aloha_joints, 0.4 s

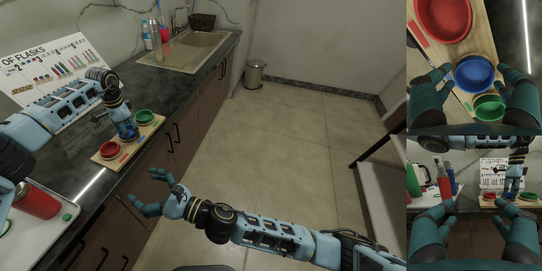R joints 20 28 -73 121 -32 -16 148, 340 153 937, 43 90 0, 90 -43 0, 69, tips 19 -42 131, 19 43 132, -19 42 131, -19 -43 132. L joints 79 36 -78 60 -101 90 64, 600 288 894, 1 0 -100, 74 67 1, 76, tips 19 47 131, 19 -46 131, -19 -46 131, -19 46 131. Torso joints 666. Base. Camera 133 -1 1366, 68 -2 -74, -3 -100 0
[1.385, 0.634, -1.355, 1.042, -1.760, 1.577, 1.123, 0.68, 0.019, 0.047, 0.131, 0.019, -0.046, 0.131, -0.019, -0.046, 0.131, -0.019, 0.046, 0.131, 0.349, 0.491, -1.279, 2.108, -0.561, -0.271, 2.588, 0.62, 0.019, -0.042, 0.131, 0.019, 0.043, 0.132, -0.019, 0.042, 0.131, -0.019, -0.043, 0.132, 0.666, 0.000, 0.000, 0.000]

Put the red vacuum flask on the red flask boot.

[1.401, 0.640, -1.350, 1.052, -1.755, 1.598, 1.127, 0.70, 0.019, 0.047, 0.131, 0.019, -0.047, 0.131, -0.019, -0.046, 0.131, -0.019, 0.047, 0.131, 0.348, 0.491, -1.279, 2.108, -0.561, -0.271, 2.588, 0.62, 0.019, -0.042, 0.131, 0.019, 0.043, 0.132, -0.019, 0.043, 0.132, -0.019, -0.043, 0.132, 0.666, 0.000, 0.000, 0.000]
